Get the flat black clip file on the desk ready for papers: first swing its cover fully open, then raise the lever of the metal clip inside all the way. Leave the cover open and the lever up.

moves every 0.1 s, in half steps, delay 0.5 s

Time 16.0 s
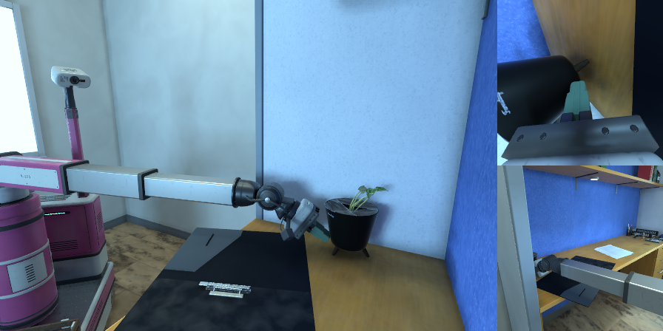C512 R554585412580555475448584516000e491557432

hold
R499496498
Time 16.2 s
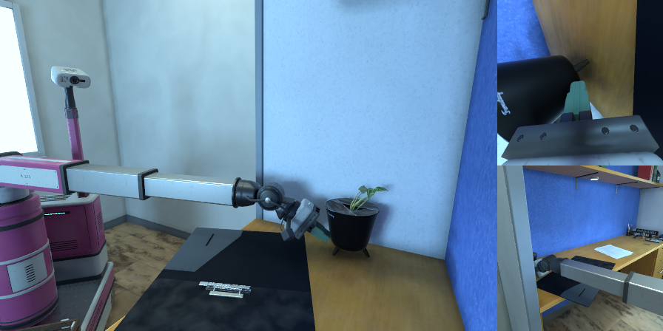C512 R555585412580555475448584516000e492557431

hold
hold
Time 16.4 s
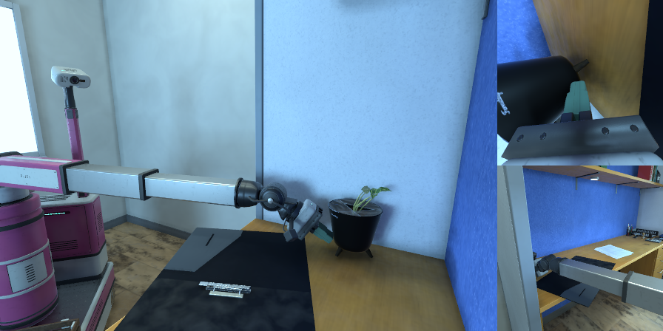C512 R557585411580555475448584516000e494557430

R475494497509506501510
R447490495518512502508
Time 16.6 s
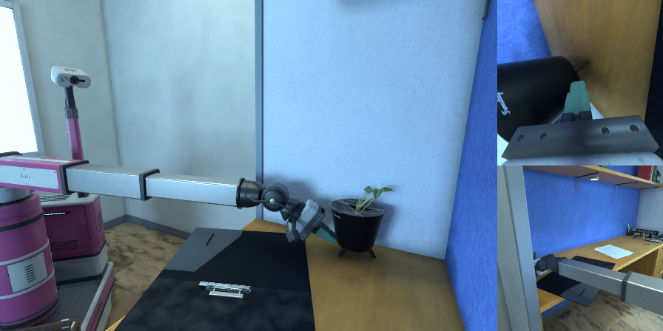C512 R557585410580555475448584516000e494557430

R408486491529518504500
R385484487538522504500
R370484480543528507506
R366486475546532508513
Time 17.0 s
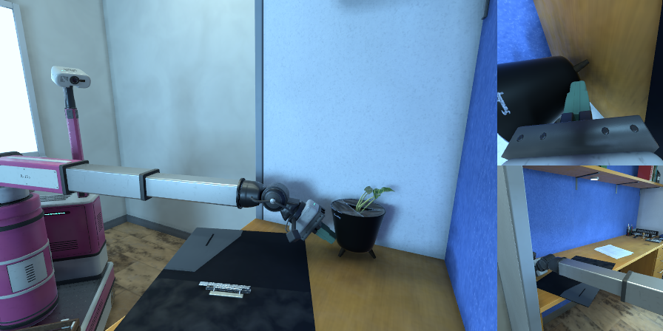C512 R556585410579555475448583518000e493557430

R365490469547534510500
R368490463547538512514
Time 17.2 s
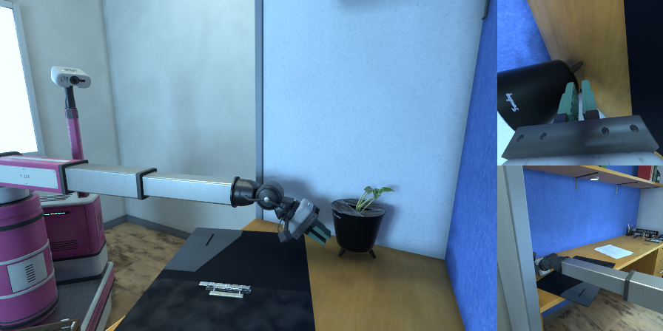C512 R548584409577558475448581529006e486555429

R370492452546542514500
R374494446546544514508
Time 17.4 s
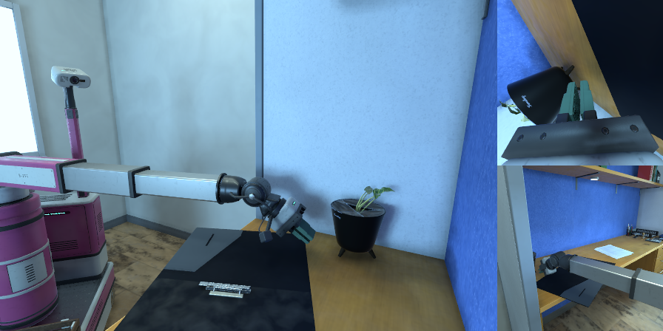C512 R535582408574563478450574546006e475551426

R380500433547548516500
R387504424548552518500
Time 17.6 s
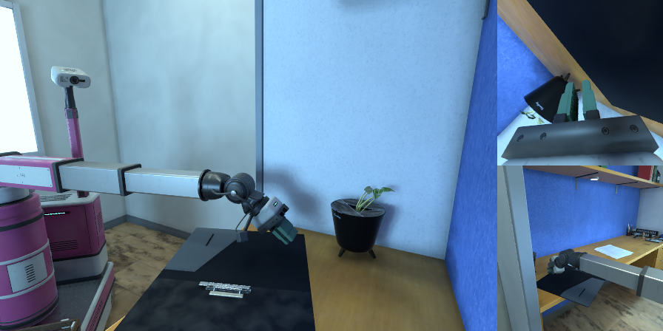C512 R521582405569569480455563563019e464548423

R399506413547554520500
R413508409542554520500
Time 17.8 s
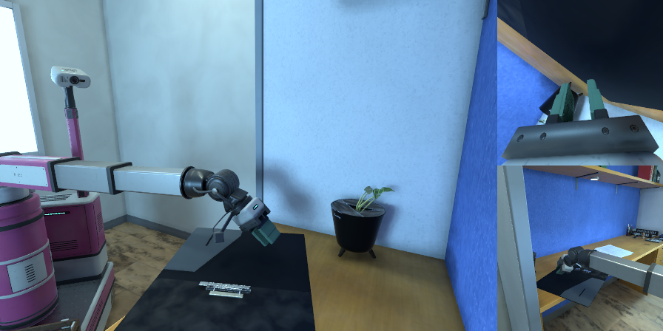C512 R508581400563575482462550578025e454545418

R438510417533546517500
R458508437523534515500
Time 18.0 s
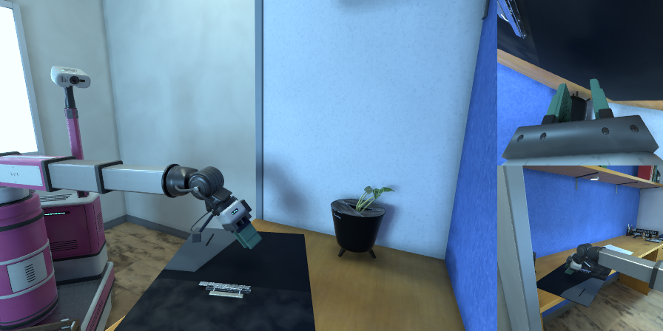C512 R493581392555583486478530593033e446542411

R480504465512518508500
R492500486
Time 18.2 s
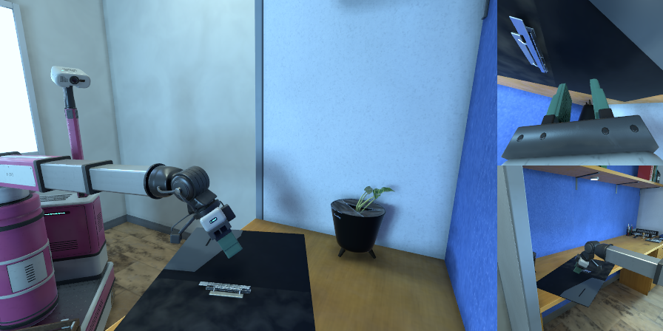C512 R485582386548587490490517598033e440541402

hold
hold
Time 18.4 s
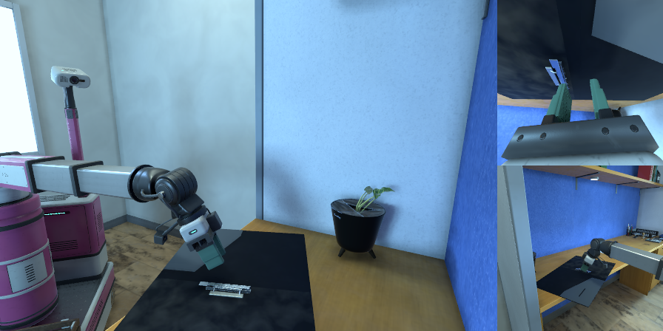C512 R478583377541591493506505600033e437540393

hold
hold
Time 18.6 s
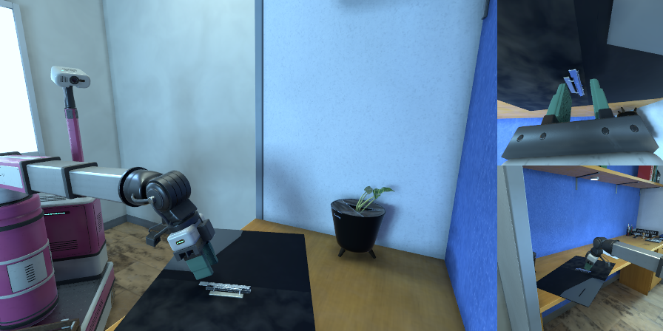C512 R476584373538593495514500599033e436540388

R500496500500500500500
R501496502
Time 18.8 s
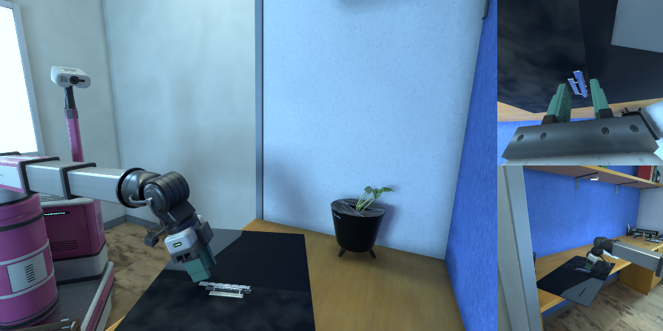C512 R476584372537593495514500599033e436540388

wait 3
R499510498498502484497
R500522496495502470500
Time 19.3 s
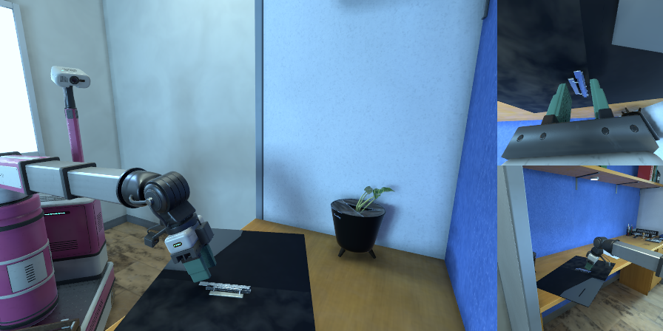C512 R476584373537593495514500599033e436540388

R500530496493502466500
R502528495496502474497
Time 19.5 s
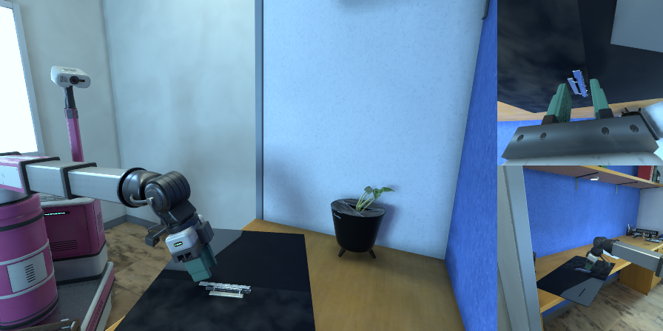C512 R476584373537593495514500599033e437540388

R500520496499502486500
R499506496500500494500
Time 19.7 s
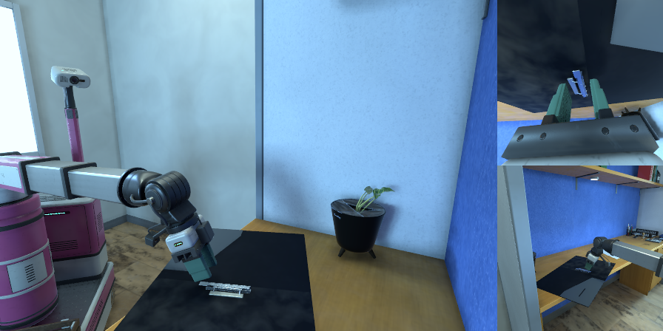C512 R476585373540591494515500599033e435541389

hold
R497500499500500500472
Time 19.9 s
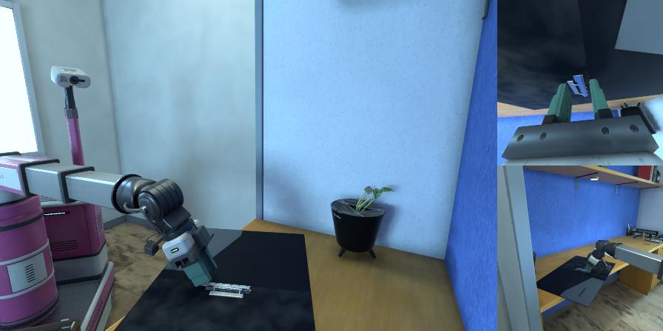C512 R476588372551586492515500599030e430547390

hold
hold
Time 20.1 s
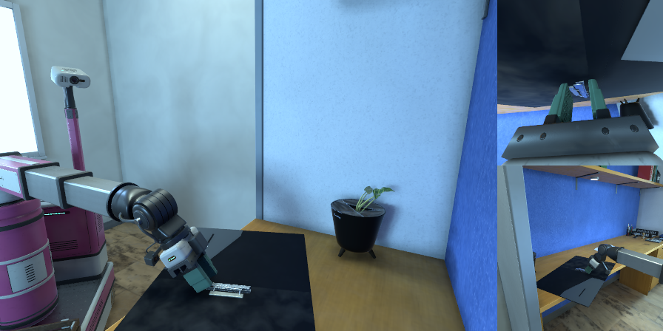C512 R477591372556582491516500599029e428550390

hold
hold
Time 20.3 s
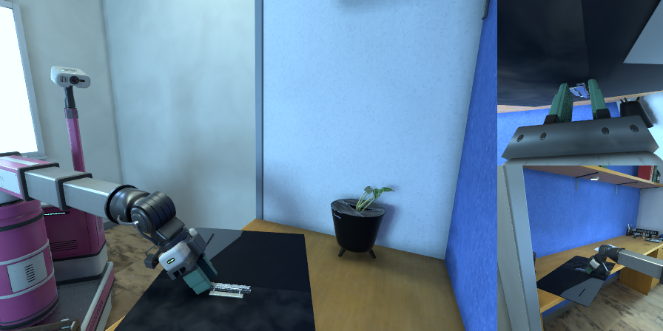C512 R477591372557582491516500599029e428551390

hold
R508500499
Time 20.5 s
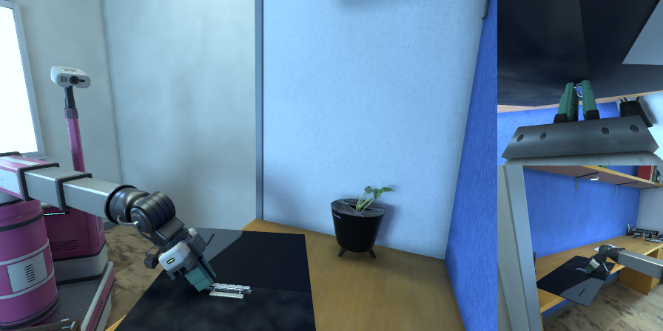C512 R477591372557582491516500599011e428551390

R520498496
R536498494
R546498493
R552498490
R552498490500502500500
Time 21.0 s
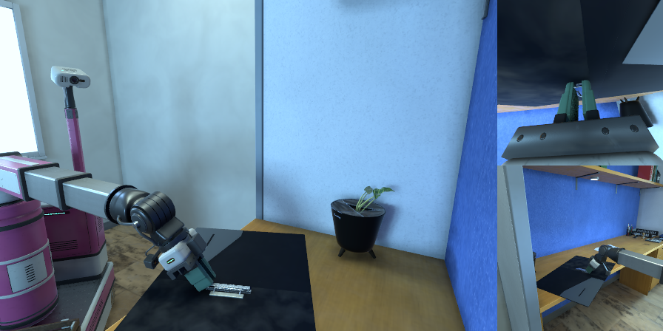C512 R477591372557582491516500599011e428551390

R542498492
R528498495
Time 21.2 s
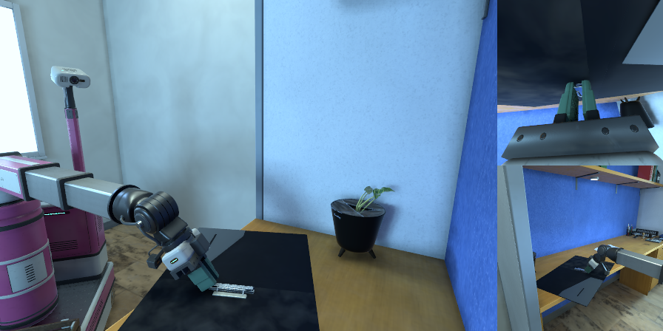C512 R480591372557582491516500599011e431551389

R512498498
R504498499
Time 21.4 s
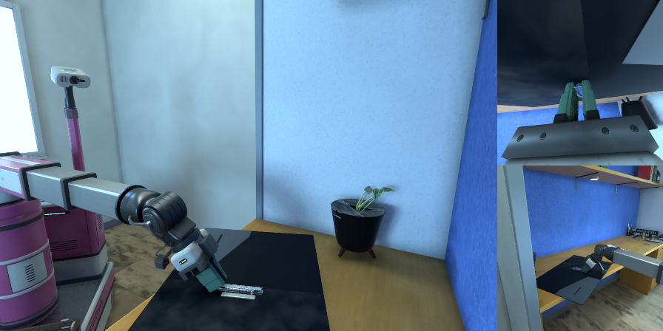C512 R486591371556582491516500599011e437550388

hold
hold
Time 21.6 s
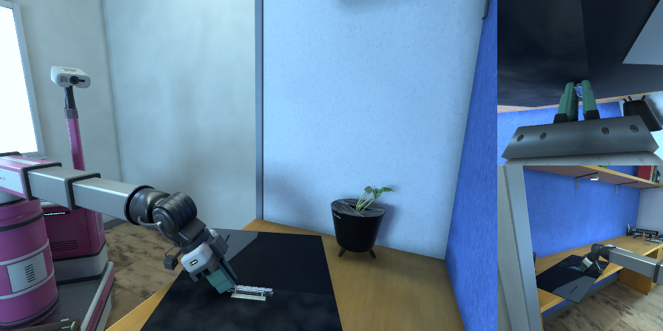C512 R491591370556582491517500599011e442550388

R500494500500500506500
R502488499502500512500
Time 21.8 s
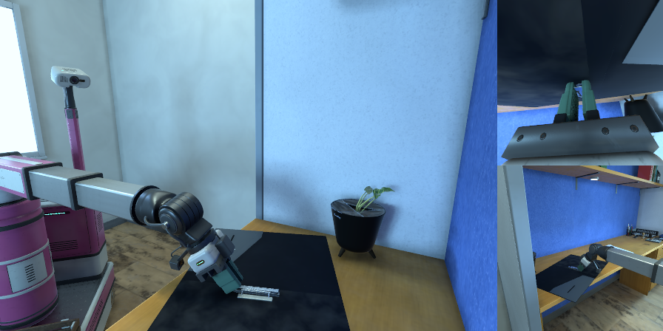C512 R492591370556582491517500599011e443550387

R504480499504500522500
R504474499505500530500
R506468500506500536500
R508466499506500538500
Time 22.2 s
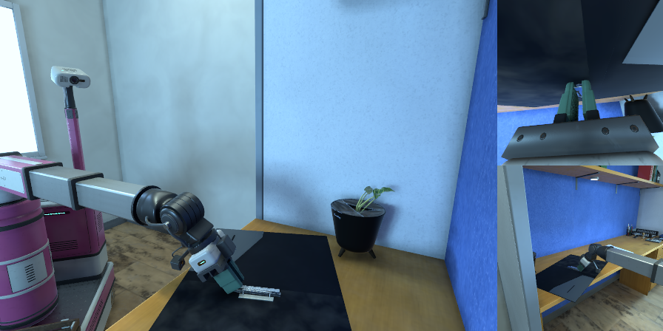C512 R492591370556582491517500599011e444550387

R512464498507500540500
R514464497507500540500
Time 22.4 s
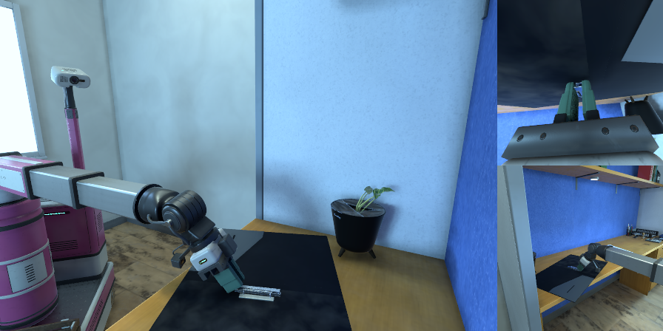C512 R493590370552585491517500599011e447547387

R516468498507500540500
R518470497507500540500
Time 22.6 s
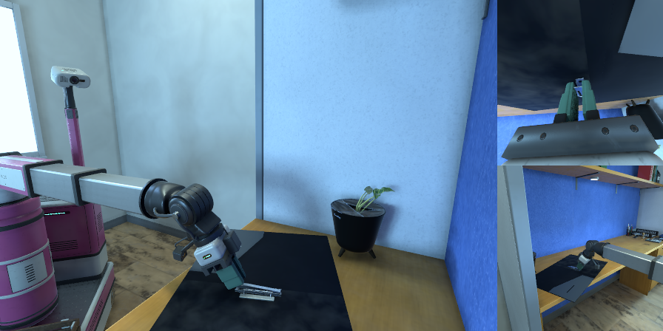C512 R493587370542591493517500599011e453542386

R520470496506500538500
R518472497507500534500
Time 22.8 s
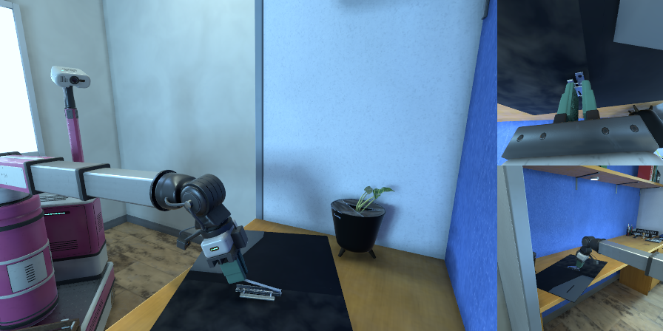C512 R495583370525597496517500599011e460537384

R516478498506500528500
R512484498504500520500
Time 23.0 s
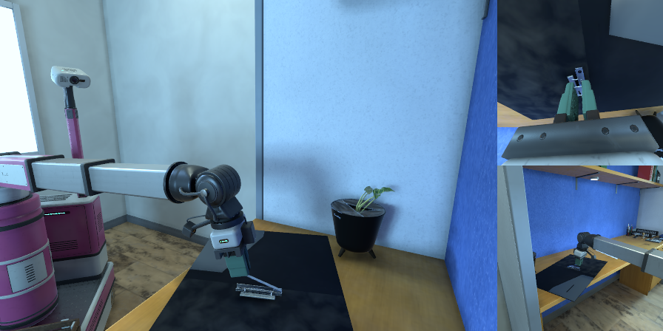C512 R496580370511599498517500599011e469533383

R506490500502500512500
R500494500
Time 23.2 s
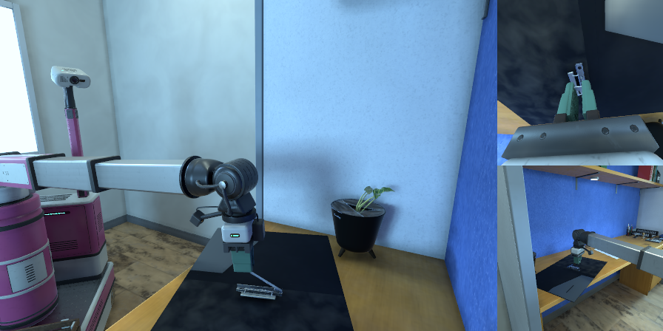C512 R498578369497600500517500599011e478531381

hold
hold
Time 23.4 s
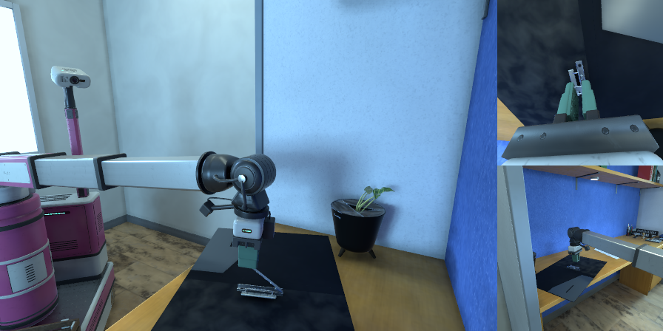C512 R500576369488599502517500599011e485529380

hold
hold
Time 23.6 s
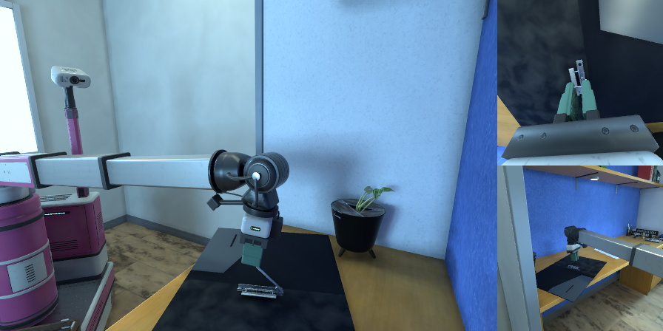C512 R501575369481598503517500599011e488529379

R497496497
hold
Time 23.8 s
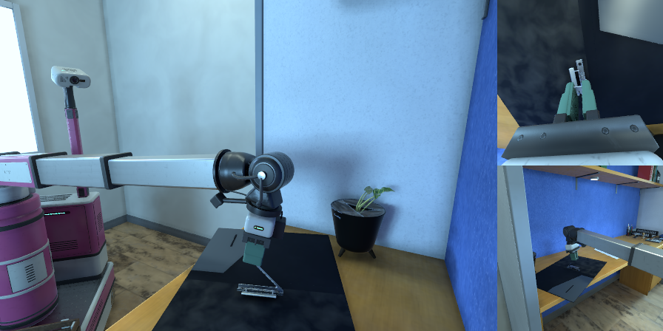C512 R501575369481598503517500599011e488529379

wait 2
R504494499501498497509
R508490499500498496500
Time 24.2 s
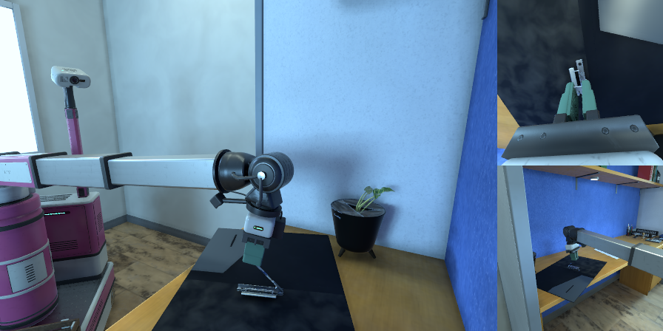C512 R501575369481598503517500599011e488529379

R517482495500500494500
R526476494498500490500
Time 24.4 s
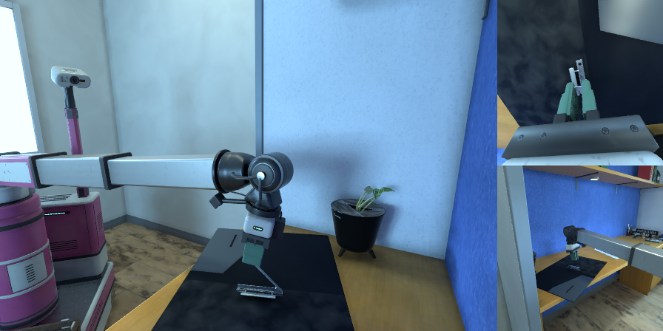C512 R501575369481598503517500599011e488529379

R534474493498500488509
R538476494498500488500
R542480492498500488500
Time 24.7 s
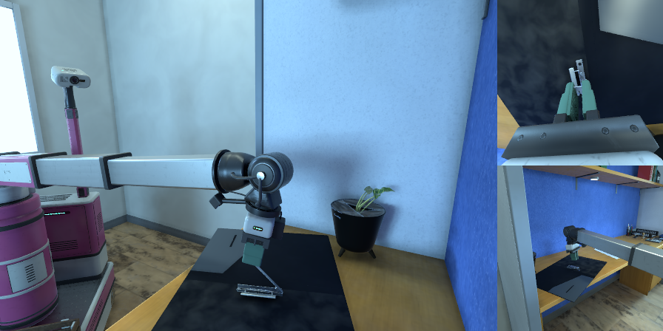C512 R501575369482598503516500599011e488528379

R544484491498500488500
R543488490498500488500
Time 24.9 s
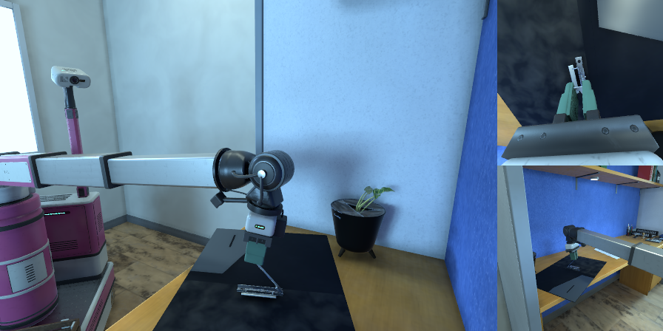C512 R503573368484599503517500599011e489526378

R541494490498500490500
R533496491498500490500
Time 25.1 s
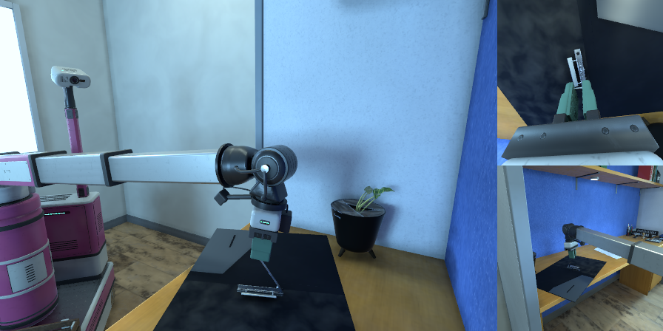C512 R507571368488599502516500599011e491524378

R524498495
R512498498500500496500
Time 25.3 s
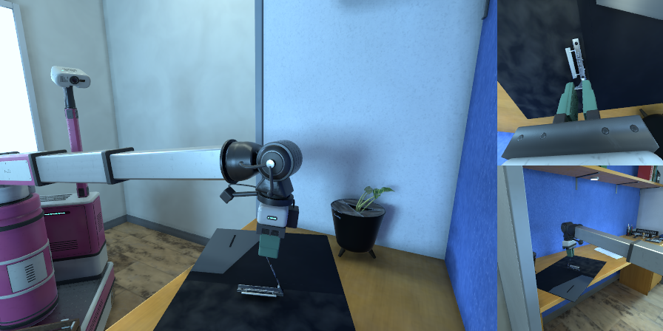C512 R511569367492600501516500599011e494522378

R506498498
hold
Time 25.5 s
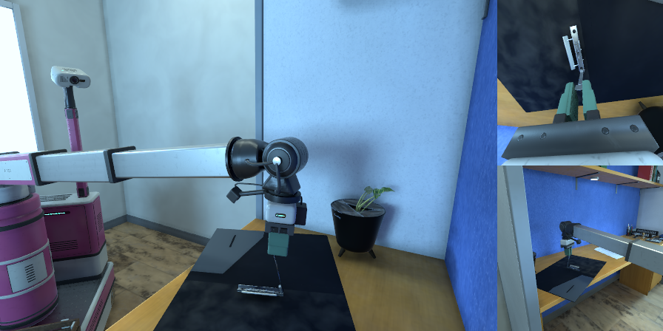C512 R516568366496600500516500599011e497522377

hold
R497496499
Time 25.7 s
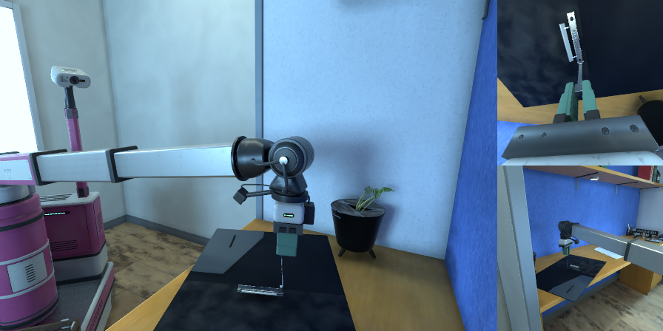C512 R519568366499600500516500599011e498522377

hold
hold
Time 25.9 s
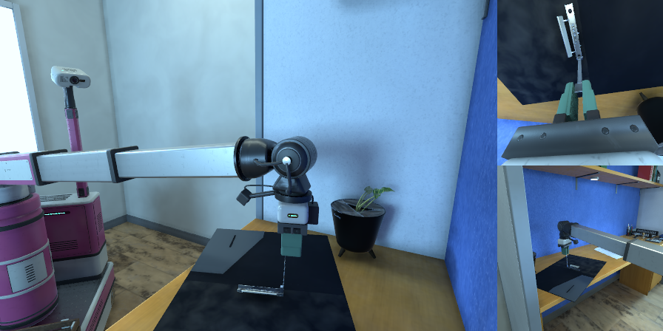C512 R521568366499600500516500599011e499522377

R497498499499500498523
hold
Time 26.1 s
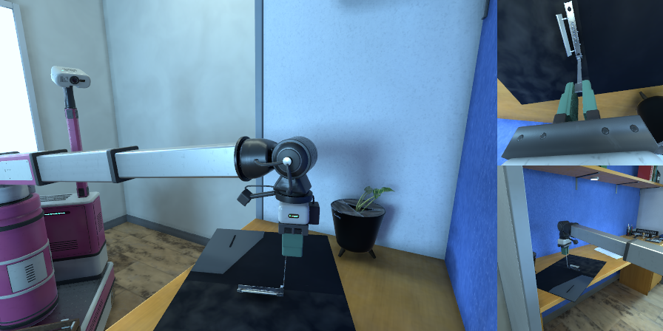C512 R521568366500600500516500599011e499522377

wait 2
R496484500501500497529
R488464502499500492500
R465446505497500482513
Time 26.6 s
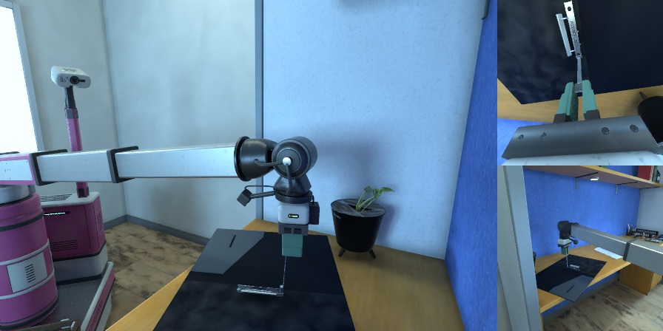C512 R521568366500600500516500599031e498522377

R440440511495500472500
R417442513493502466512
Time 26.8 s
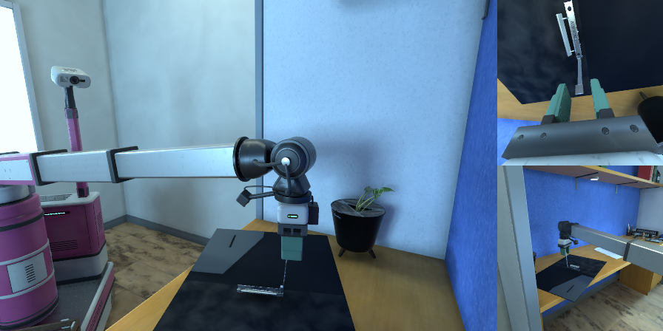C512 R521569365500600500516500599034e498522377

R408444517494502464500
R413452514494500468506
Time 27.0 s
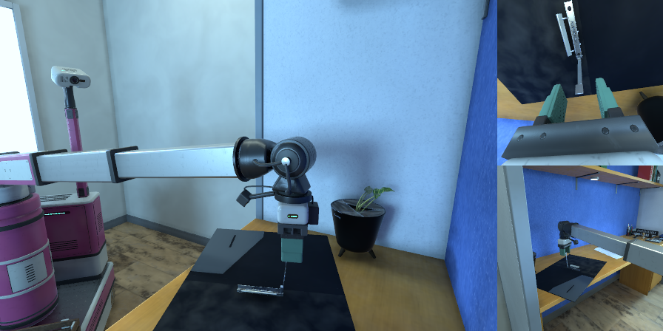C512 R520567366501600500516500599063e497520377

R431462510496500474500
R455474507497500482500
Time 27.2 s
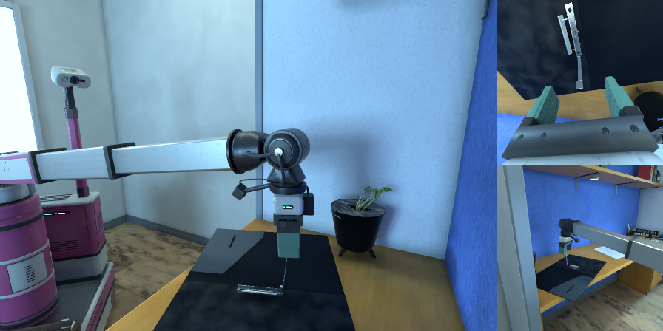C512 R515560366511599498516500599076e487515379

R479486502
hold
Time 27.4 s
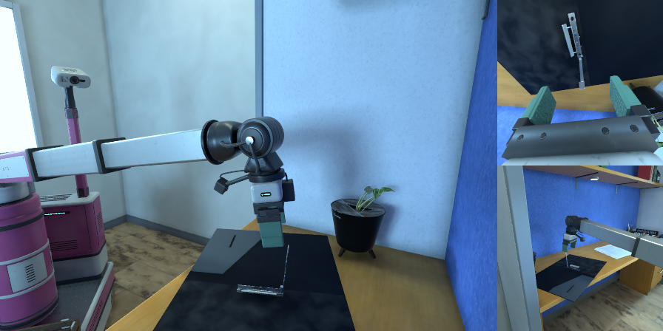C512 R508556368521598496517500599088e472511382

hold
hold
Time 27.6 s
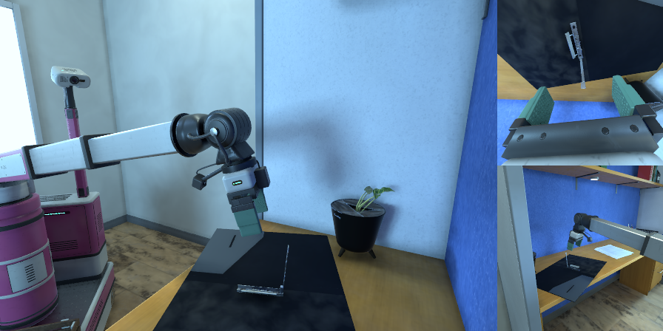C512 R499552369531595495517500599094e460509384

hold
hold
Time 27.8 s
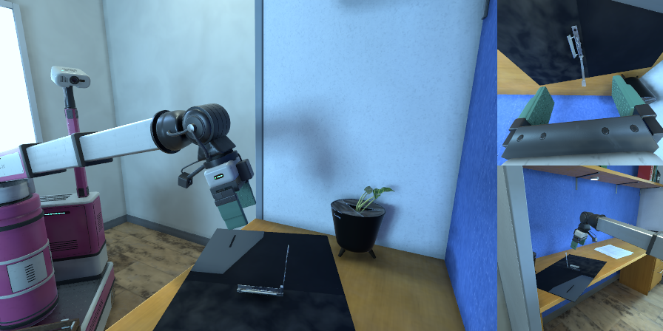C512 R495549370537593494517500599094e456508385

hold
hold
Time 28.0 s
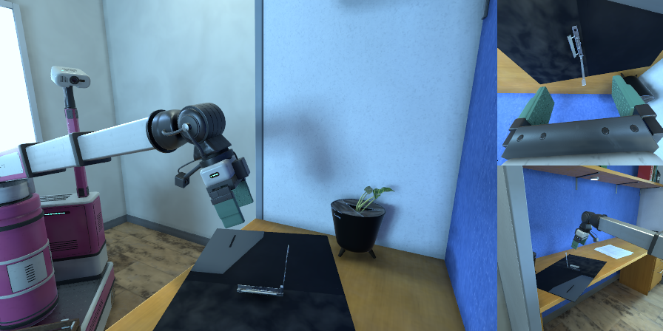C512 R496549370537593494517500599094e456508385

hold
hold
